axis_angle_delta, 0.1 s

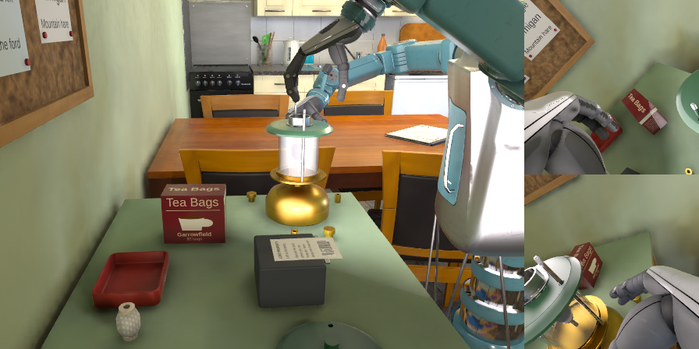R 468 -140 175, -36 81 -47, 92 24 -30, 96, tips 15 -12 123, 24 104 125, 7 106 126. L 409 133 319, 1 -1 -100, -97 -23 -1, 68, tips 15 -5 124, 24 -88 126, 6 -89 125. Base. Camera 312 959 441, 23 -92 -32, -97 -24 0

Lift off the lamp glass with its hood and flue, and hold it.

right position: 2.1 1.6 0.7; rotation: 0.82 -0.05 0.57 15.9; thumb: 0.0 0.0 0.0; index: 0.0 0.2 0.0; middle: 0.0 0.0 0.0
left position: -0.1 0.1 0.9; rotation: 0.47 0.28 0.84 0.4; thumb: 0.0 0.0 0.0; index: 0.0 0.0 0.0; middle: 0.0 0.0 0.0
base: 0.0 0.0 0.0
